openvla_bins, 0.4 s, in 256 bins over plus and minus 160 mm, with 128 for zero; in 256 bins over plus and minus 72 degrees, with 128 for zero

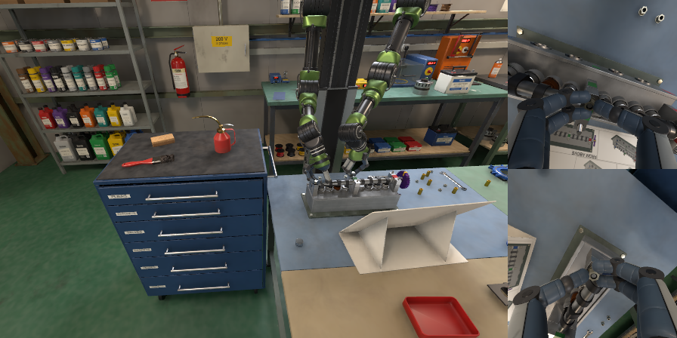R 273 63 1060, 2 83 56, -64 -42 64, 5, tips 0 -12 129, 12 8 130, -12 12 131. L 458 26 1111, 2 83 56, 96 -18 23, 2, tips 0 9 129, 12 -11 130, -12 -7 129. Base. Camera 802, -2 -83 -56

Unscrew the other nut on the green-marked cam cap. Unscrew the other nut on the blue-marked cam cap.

130 127 129 127 72 91 0 128 130 126 128 126 127 128 125 127 128 128 128 128 128 128 0 128 128 128 128 128 128 128 128 128 128 128 128
